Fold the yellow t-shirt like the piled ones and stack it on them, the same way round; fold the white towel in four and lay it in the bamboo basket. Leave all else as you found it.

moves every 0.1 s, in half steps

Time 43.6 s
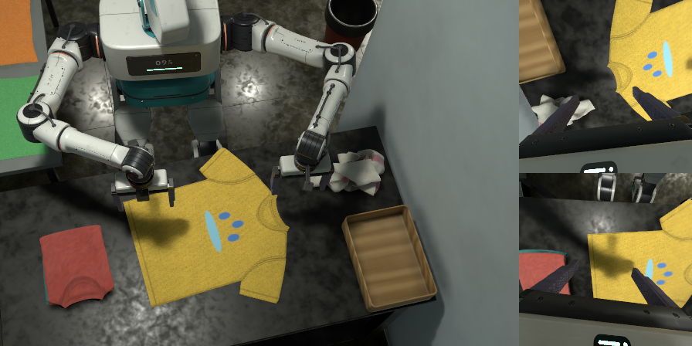C564 R459939430500600500599500513128e392883462 L564934444500600500401500487128e588877514

R500500500500500500491 L500500500500500500491
R496502499500508500500 L497502503500508500500
R492506499500522500482 L489506507500522500482
R488510498500530500500 L483510511500530500500
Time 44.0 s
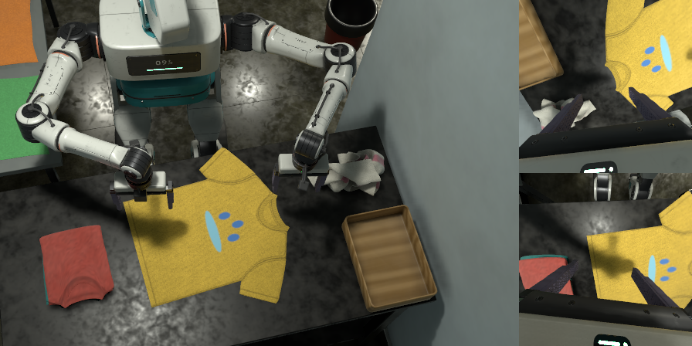C564 R457940430500600500600500502118e391883462 L562934445500600500400500498110e588878515

R488512498500532500473 L481512512500532500491
R488514498500532500500 L480514514500534500500
R486516497500534500491 L479514516500532500491
R484518496500534500500 L477516515500532500500
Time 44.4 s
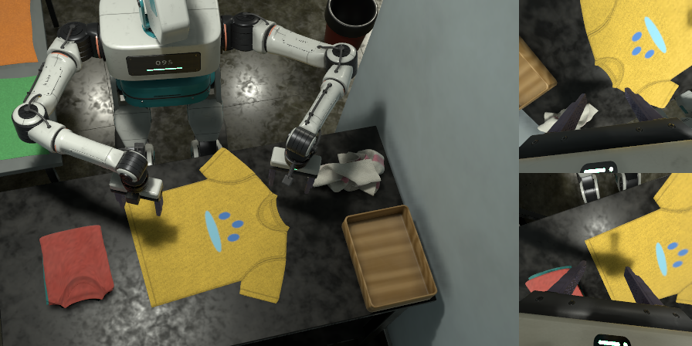C564 R455943429500600500598500480092e388885462 L559937448500600500402500520092e589879516

R486518497500532500491 L477518517500532500491
R488520498500530500500 L477520517502532501500
R488522498500532500491 L475522516502532501491e503504503
R488524498500532500500 L475524516500532500500e503504503
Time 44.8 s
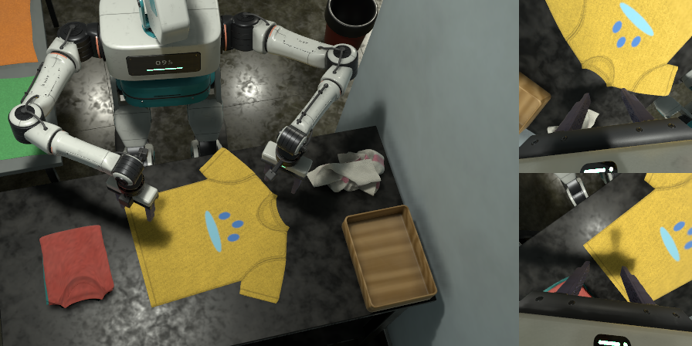C564 R452948429500600500589500454074e385886463 L552942452500600500411500546074e590881516

R490526498500532500491 L477526517500532500491e504504506
R492526499500532500500 L477528515499532502500
R493526497500532500491 L477528515500532500491
R493526497500532500500 L480530514500532500500
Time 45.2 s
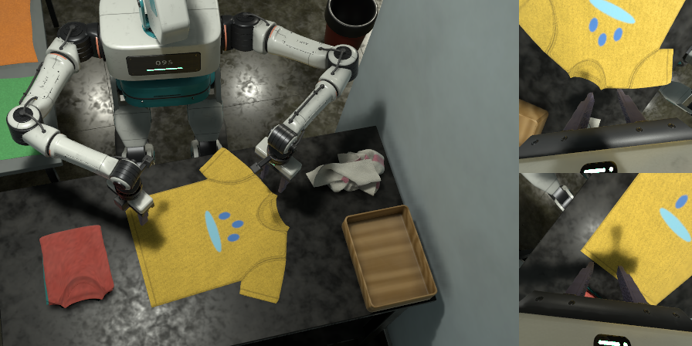C564 R450954428500600500574500433056e383889463 L547948455501600500426501567056e591883517

R494526500500532500491 L481532512500532500491
R496526500500532500500 L483532511502532501500
R496526499500532500500 L485532512500532500500
R496526499500532500500 L488534510500532500500
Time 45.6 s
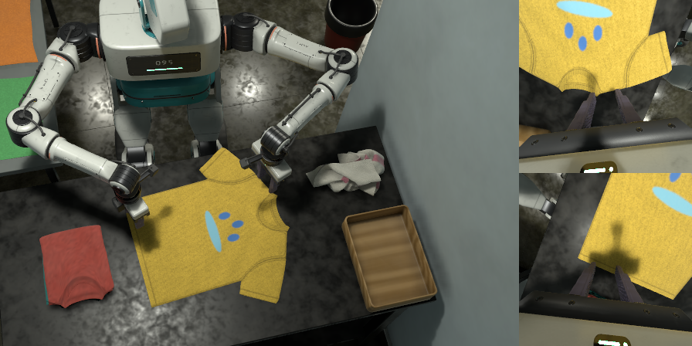C564 R449959428500600500555500417047e382891463 L544956458500600500445500583047e591885516

R498524499500532500500 L491534507500532500500
R498524499500532500500 L492532505500532500500
R498522499500532500500 L492530504499532502500
R498520499500522500500 L495530502499524502500
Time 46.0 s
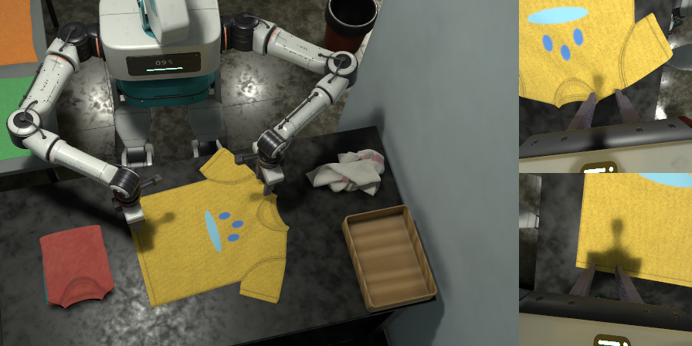C564 R448964428500600500536500407047e382894463 L542962459500600500464500593047e591889516

R500520500500510500500e497502501 L497528503500510500500e499502497
R500518500 L499524502
R500514500 L500522500500500500500
R500510500 L499516502
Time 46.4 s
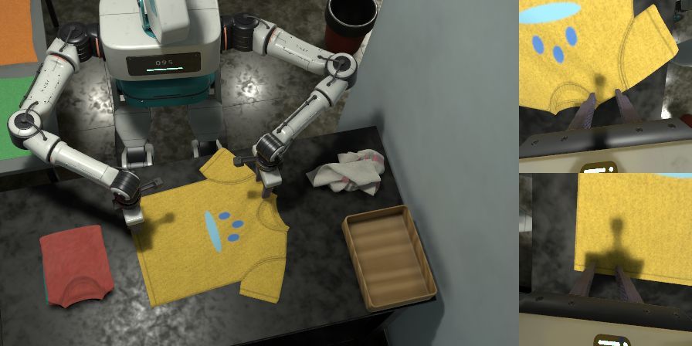C564 R448968428500600500532501405047e382895463 L542968459500600500469500595047e591890515

hold
L500500500
R500500500
hold
R500502500 L500502500
R500504500
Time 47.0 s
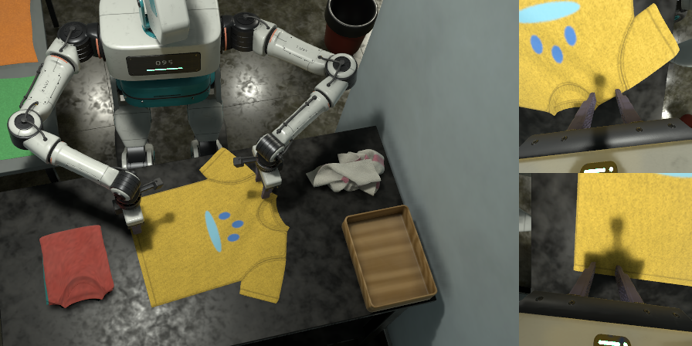C564 R448969428500600500532500405047e382895463 L542969459500600500468500595047e591890515

R500506500 L500502500
R500508500 L500502500
R500508500500500500497 L500504500
R500506500 L500504500500500500497
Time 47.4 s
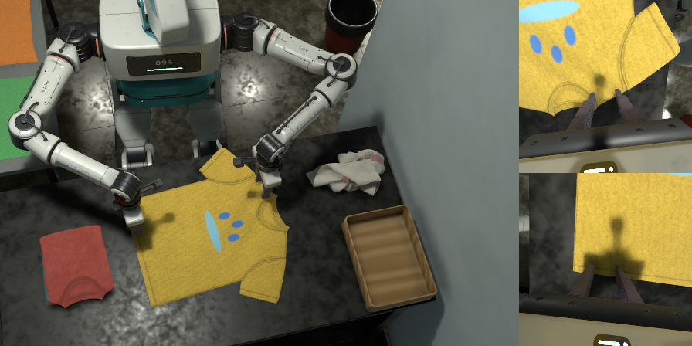C564 R448970428500600500532500405047e382896463 L542969459500600500468500595047e591890515

R500508500 L500502500500500500509
L500502500
hold
L500504500
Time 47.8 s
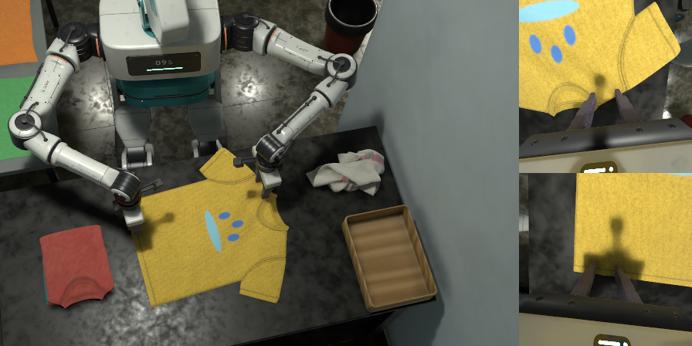C564 R448970428500600500532500405044e382896463 L542970459500600500468500595046e591890515

R499506502
R499506502500500500497 L500504500500500500495
R499508502500500500495
L500504500500500500493
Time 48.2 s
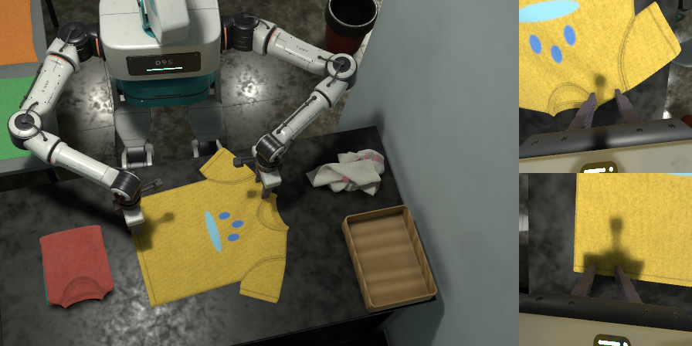C564 R448970428500600499532500405040e382896463 L542970459500600499468501595046e591891515

L500506500502500501504
hold
R500506500 L500504500
R500506500502500501496 L500504500500500500496
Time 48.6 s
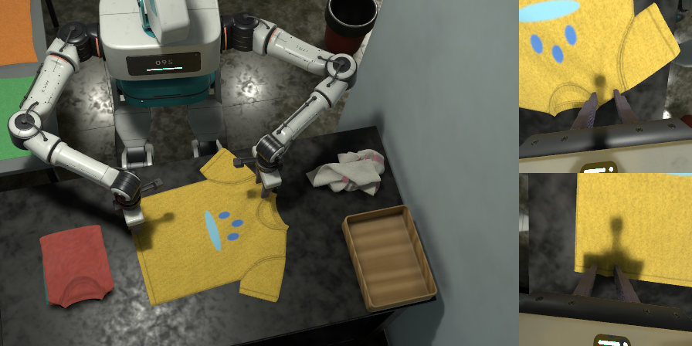C564 R448970428500600500532500405036e382896463 L542970459500600500468500595040e591891515

L500506500
R499508502 L500506500500500500494
L500504500
R499506502500500500492 L499504502503500499496
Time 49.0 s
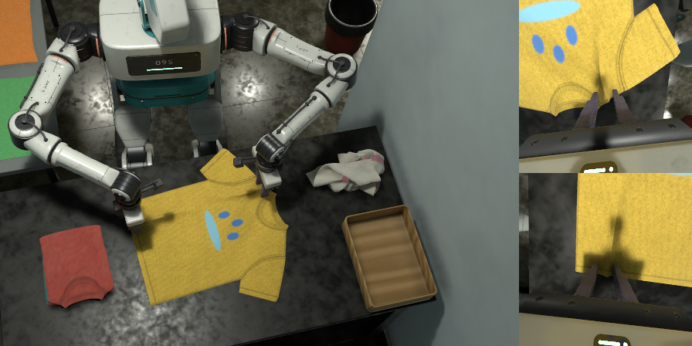C564 R448970428500600500532500405028e382896463 L542970459500600499468501595030e591891515

hold
R497508501501500498497 L500504500502500501495
hold
L502506501500500500497
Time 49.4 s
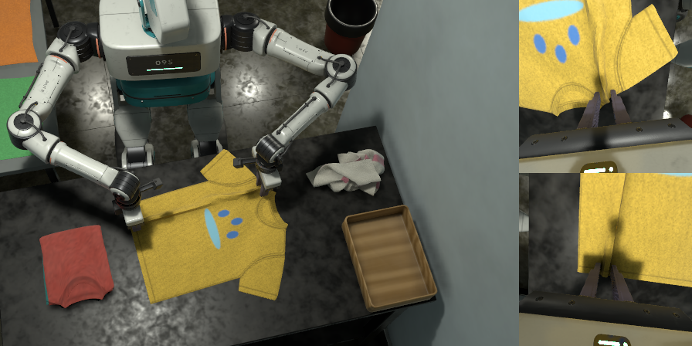C564 R448970428501600499532499405025e382896463 L542970459500600500468500595023e591891515

hold
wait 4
L501504503502500501503
hold
hold
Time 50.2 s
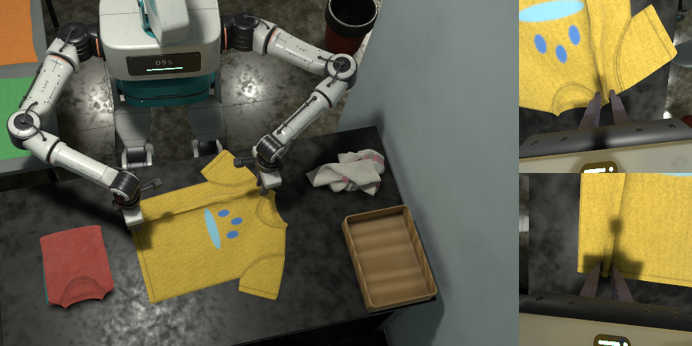C564 R448970428501600500532499405025e382896463 L542970459499600500469500595023e591891515

L500506500
L500506500501500498497
hold
hold
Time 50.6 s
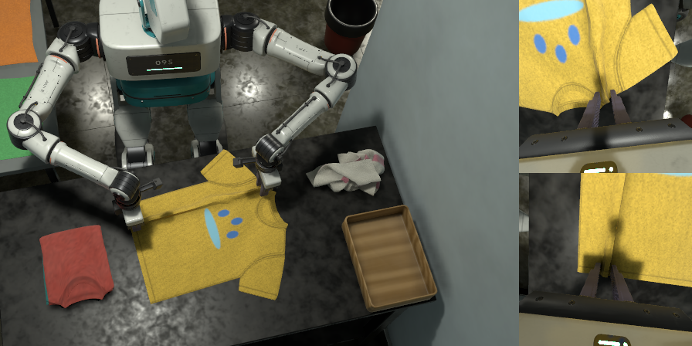C564 R448970428501600500532499405025e382896463 L542970459500600499469501595025e591891515

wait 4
L499506502502500501503
hold
hold
hold
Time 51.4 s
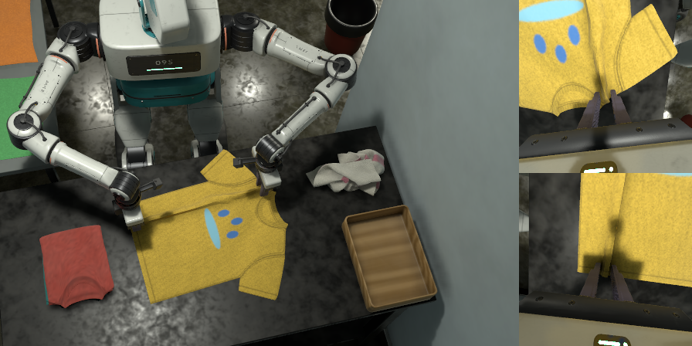C564 R448970428501600500532499405025e382896463 L542970459500600500469500595025e591891515

L502506501500500500497
hold
hold
L500506500502500501509
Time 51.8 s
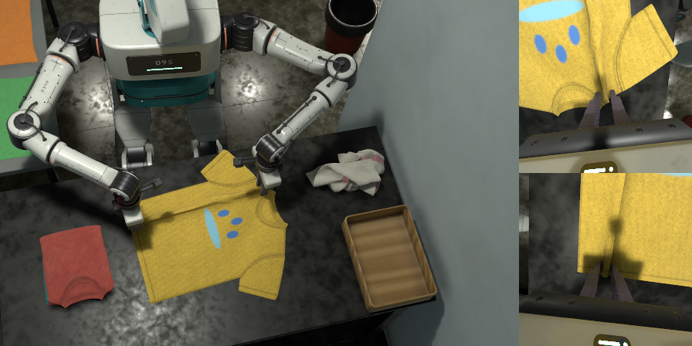C564 R448970428501600500532499405025e382896463 L542970459500600499469501595023e591891515

hold
hold
hold
hold
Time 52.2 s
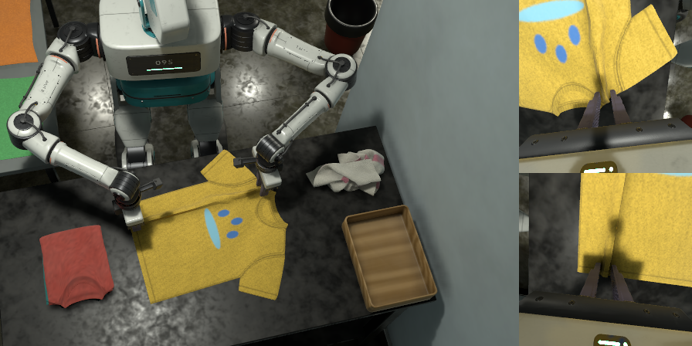C564 R448970428501600500532499405025e382896463 L542970459500600500469500595024e591891515

L501508503
hold
hold
hold
L500506500
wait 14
R500508500501500503492 L501506503501500498495
hold
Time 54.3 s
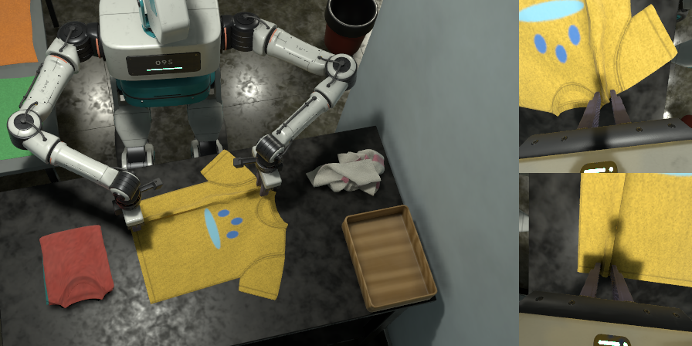C564 R448970428500600500532500405025e382896463 L542970459500600499469501595024e591891515

L500508500502500501493
R497508501 L500506500502500501490
R497508501500500500497 L499506502502500501497
R497508501500500500495
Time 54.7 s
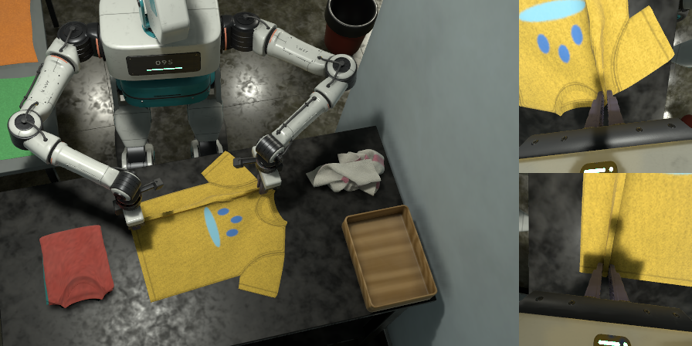C564 R448970428500600499532499405015e382896463 L542970459500600500469500595009e591891515

hold
hold
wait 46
R497508501502500501487 L502506501500500500493
L502506501500500500493
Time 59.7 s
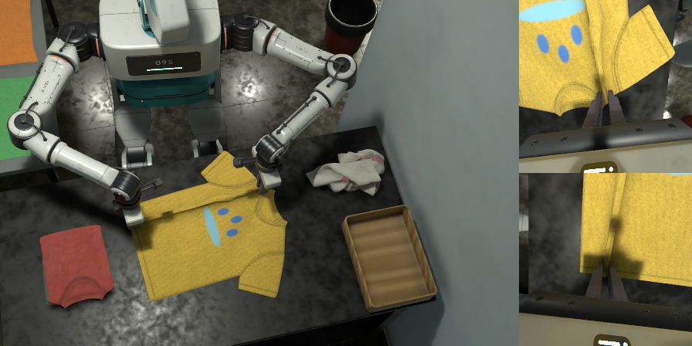C564 R448970428500600499532499405013e382896463 L542970459500600500469500595015e591891515

L502506501503500499493
hold
R499508502 L499506502500500500495
L499506502500500500500
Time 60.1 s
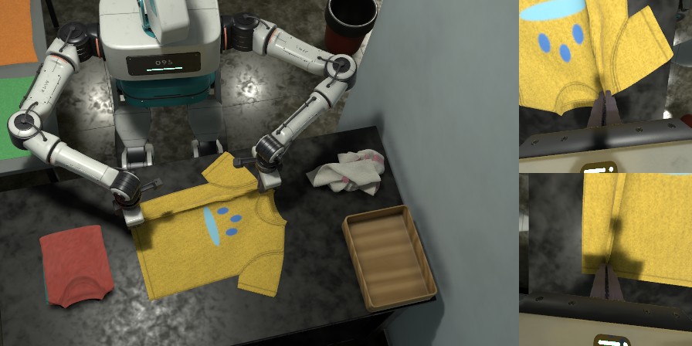C564 R448970428500600500532500405003e382896463 L542970459500600499469501595004e591891515

hold
hold
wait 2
R499494502 L499492502
R499478502 L499478502
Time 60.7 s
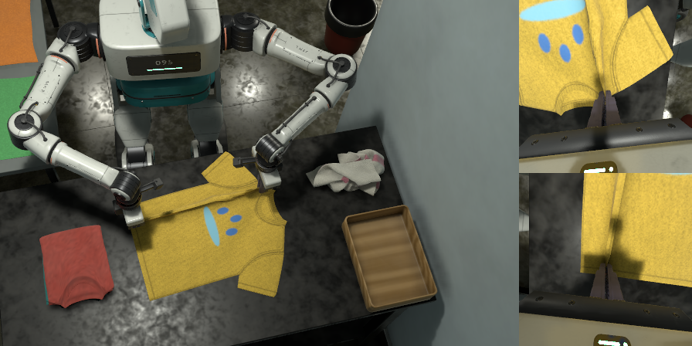C564 R448969428500600500532500405003e382895463 L542969459500600500469500595004e591891515

R499466502 L500468500
R499460502 L502462501
R499458504 L501460503
R498456506 L500458504
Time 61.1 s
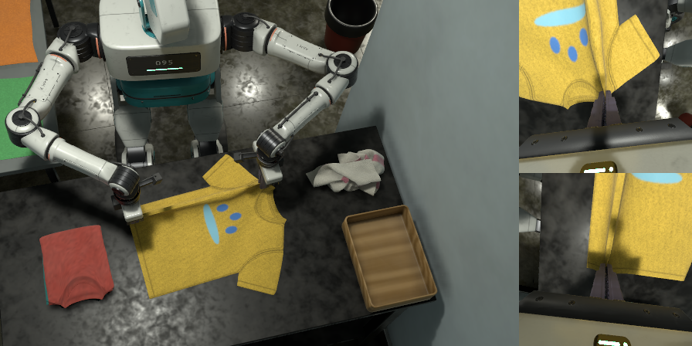C564 R448961429500600500532500405003e381892463 L542961460500600500469500595004e591888516

R498452506 L498456506
R499450508500502500500 L500454506
R498448512 L499452508e498476506
R497448514502502501500 L498452510502502501500
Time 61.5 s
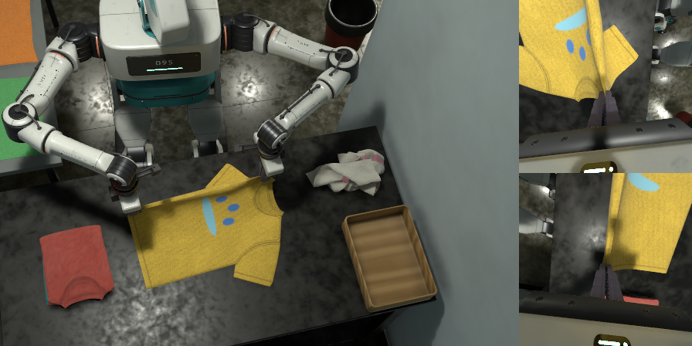C564 R448951430500600500531500405003e380887464 L542952461500600500469500595004e591884517

R498446516 L498450510
R497446518500502500500 L500448513500502500500
R496444522 L499446515500502500500
R495444524500502500500 L498446516500502500500
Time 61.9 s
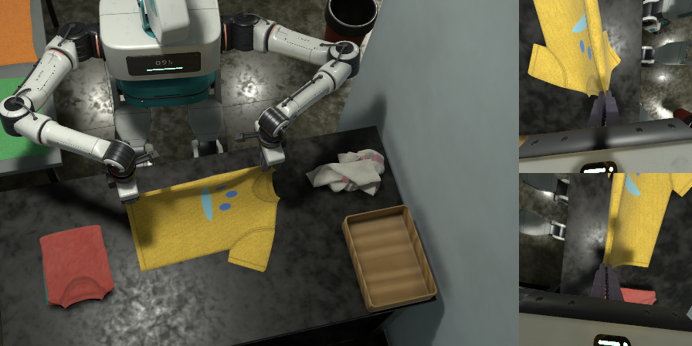C564 R447937435500600500530500405003e379881466 L541939464500600500470500596004e591881519

R495446526502504501500 L497446518500502500500
R494446528 L498446523503502499500
R495446530500502500500 L497446525503502499500
R494446534500502500500e494464515 L495446524500504500500e498476512
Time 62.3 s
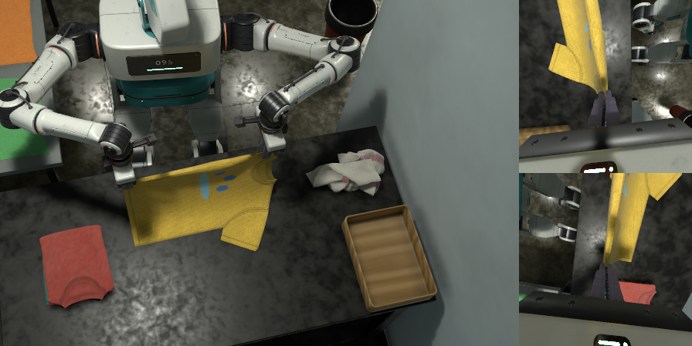C564 R446925441500600500528500404003e378876468 L541927468500600500472500596004e591877521

R493446536e492452522 L497448526
R494448538502502501500e494454523 L498448529
R494452538e492462522 L495450530502502501500
R494454540500502500500e490456528 L495450530
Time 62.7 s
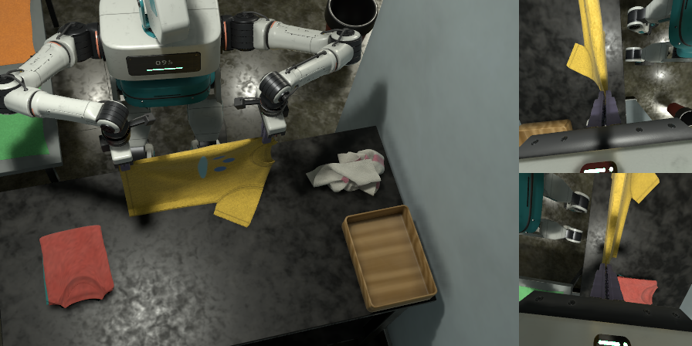C564 R445914449500600500527500404003e376866473 L540915475500600500474500596004e591873524

R493454542500504500500e490460528 L496452533501502498500
R493454542 L496454533e496478516
R494458540502502501500e494474521 L494456532502502501500e496472522
R493460542502502501500e493464531 L496458535502504501500e496474522
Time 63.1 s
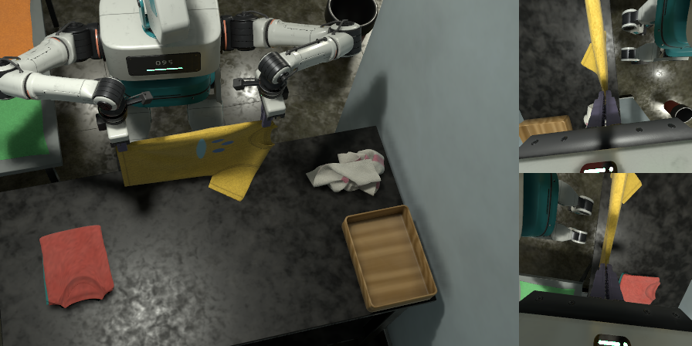C564 R443904458500600500525500403003e374858479 L539905482500600500475500597004e590868528

R493462542500502500500e491466531 L496460535e496476522
R493464542500502500500 L496462535e495476524
R494466540 L494464532502502501500e497480520
R494468538502504501500 L494466532e495480519
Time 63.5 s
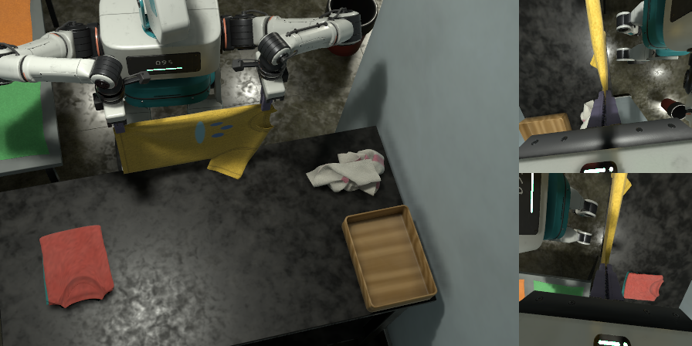C564 R442896468500600500523500403003e373852484 L538896490500600501477499597004e589863533

R494470538 L496468533500502500500e494476528
R494474538500502500500 L495470530500502500500e492474533
R493476536500502500500 L496472528e490474533
R494478532 L496476528500502500500e491476531
